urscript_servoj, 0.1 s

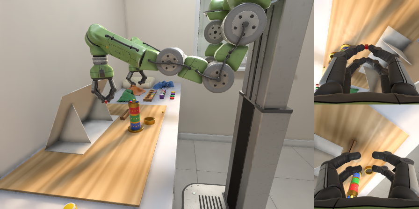R joints 10 3 79 35 69 -158 -149, 545 -275 1000, 0 0 -100, -88 -47 0, 22, tips 18 -19 130, 18 19 130, -18 19 130, -18 -19 131. L joints -8 19 76 18 118 150 -30, 592 128 1035, 0 0 -100, 92 40 0, 7, tips 18 11 146, 18 -12 147, -18 -7 146, -18 5 146. Torso joints 720. Base. Camera 279 807 1260, 11 -93 -34, -99 -12 -2
servoj([0.1749, 0.0451, 1.3735, 0.6165, 1.2096, -2.7645, -2.5940]) # right
rq_move(210) # right
set_thumb([0.018, -0.019, 0.130]) # right
set_index([0.018, 0.019, 0.130]) # right
set_middle([-0.018, 0.019, 0.130]) # right
set_ring([-0.018, -0.019, 0.131]) # right
servoj([-0.1416, 0.3352, 1.3304, 0.3181, 2.0600, 2.6206, -0.5284]) # left
rq_move(241) # left
set_thumb([0.018, 0.011, 0.146]) # left
set_index([0.018, -0.012, 0.147]) # left
set_middle([-0.018, -0.007, 0.146]) # left
set_ring([-0.018, 0.005, 0.146]) # left
set_torso([0.720])
set_base([0.000, 0.000, 0.0000])

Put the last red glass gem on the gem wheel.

servoj([0.1758, 0.0481, 1.3698, 0.6163, 1.2094, -2.7632, -2.5954]) # right
set_thumb([0.018, -0.019, 0.131]) # right
set_middle([-0.018, 0.019, 0.131]) # right
servoj([-0.1425, 0.3376, 1.3270, 0.3186, 2.0602, 2.6190, -0.5268]) # left
rq_move(255) # left
set_thumb([0.019, 0.005, 0.144]) # left
set_index([0.018, -0.004, 0.144]) # left
set_middle([-0.018, 0.000, 0.143]) # left
set_ring([-0.018, -0.002, 0.143]) # left
set_base([-0.007, -0.040, 0.0390])
